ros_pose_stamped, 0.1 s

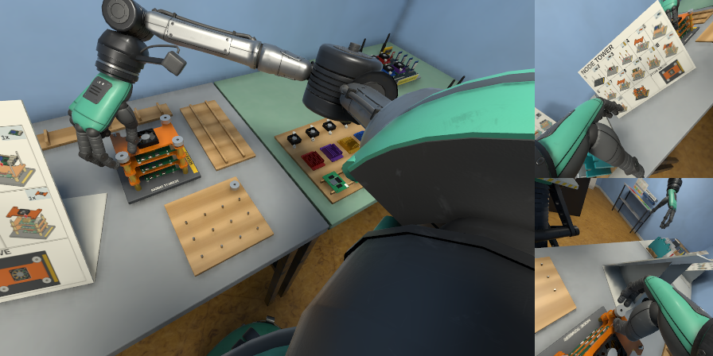R 508 -125 121, 0 2 -100, -22 98 2, 27, tips 15 26 124, 23 67 125, 6 68 125, -10 42 64, -21 38 58. L 384 372 213, 0 0 -100, -88 48 0, 96, tips 15 12 123, 21 -106 124, 4 -106 125, -13 -107 122, -28 -104 102. Base. Head -46 46. Camera 113 -57 483, 38 -50 -78, -71 -70 10
right_pose: {position: {x: 0.5079, y: -0.1253, z: 0.1214}, orientation: {x: 0.111, y: -0.994, z: -0.011, w: 0.001}}
right_gripper: {position: 0.0271}
right_thumb: {thumb_x: 0.0149, thumb_y: 0.0256, thumb_z: 0.1243}
right_index: {index_x: 0.0235, index_y: 0.0675, index_z: 0.1254}
right_middle: {middle_x: 0.0062, middle_y: 0.0681, middle_z: 0.1248}
right_ring: {ring_x: -0.0101, ring_y: 0.0416, ring_z: 0.0644}
right_little: {little_x: -0.0213, little_y: 0.0384, little_z: 0.0584}
left_pose: {position: {x: 0.3837, y: 0.3719, z: 0.2129}, orientation: {x: 0.512, y: -0.859, z: -0.001, w: 0.001}}
left_gripper: {position: 0.0960}
left_thumb: {thumb_x: 0.0151, thumb_y: 0.0120, thumb_z: 0.1231}
left_index: {index_x: 0.0211, index_y: -0.1057, index_z: 0.1242}
left_middle: {middle_x: 0.0040, middle_y: -0.1062, middle_z: 0.1253}
left_ring: {ring_x: -0.0125, ring_y: -0.1069, ring_z: 0.1215}
left_little: {little_x: -0.0281, little_y: -0.1044, little_z: 0.1022}
base: {forward: 0.0000, left: 0.0000, turn_left: 0.000}
head: {pan: -0.799, tilt: 0.804}

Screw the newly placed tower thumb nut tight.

right_pose: {position: {x: 0.5077, y: -0.1257, z: 0.1209}, orientation: {x: 0.113, y: -0.994, z: -0.011, w: 0.001}}
right_gripper: {position: 0.0270}
right_thumb: {thumb_x: 0.0150, thumb_y: 0.0254, thumb_z: 0.1244}
right_index: {index_x: 0.0234, index_y: 0.0676, index_z: 0.1254}
right_middle: {middle_x: 0.0061, middle_y: 0.0675, middle_z: 0.1248}
right_ring: {ring_x: -0.0101, ring_y: 0.0406, ring_z: 0.0651}
right_little: {little_x: -0.0212, little_y: 0.0384, little_z: 0.0588}
left_pose: {position: {x: 0.3832, y: 0.3715, z: 0.2132}, orientation: {x: 0.512, y: -0.859, z: -0.001, w: 0.001}}
